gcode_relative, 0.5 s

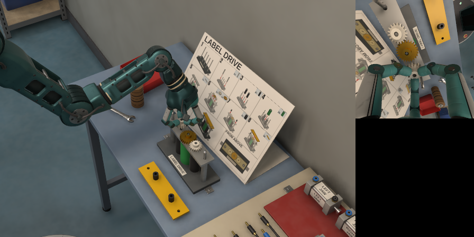R 544 -105 155, 0 0 -100, -54 84 0, 15, tips 0 -16 135, 13 8 135, -13 8 135. Base. Camera -37 -922 1263, 39 56 -74, 82 -57 1

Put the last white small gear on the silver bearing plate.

G91 G1 X-0.5 Y1.1 Z-10.7 A0.0 B0.0 C0.0 S0.5
